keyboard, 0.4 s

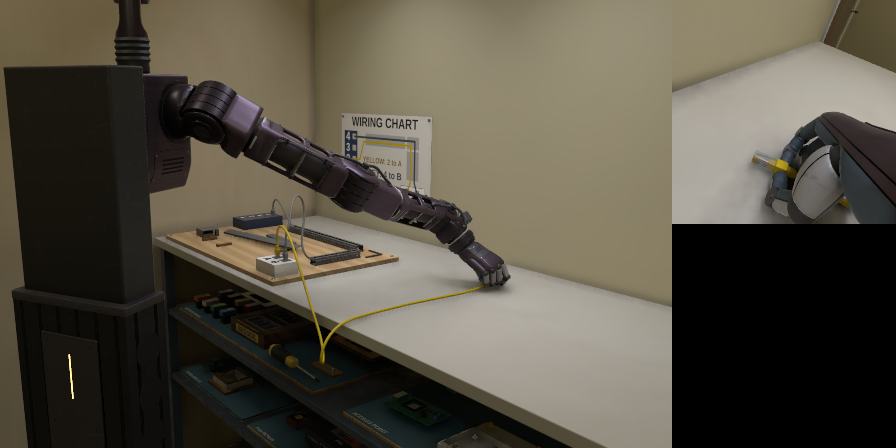R 359 439 1465, 29 92 28, 69 0 -72, 1, tips 15 28 90, 17 46 91, 5 38 53, -8 35 48, -18 35 44. Base. Camera 1287, 0 20 98, 100 0 0

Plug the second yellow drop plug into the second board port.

> a4 r17 w9 i2 q5 l2 x1 thumb -1 -3 1 index -2 3 2 middle 0 0 1 ring -1 1 1 little 0 0 1
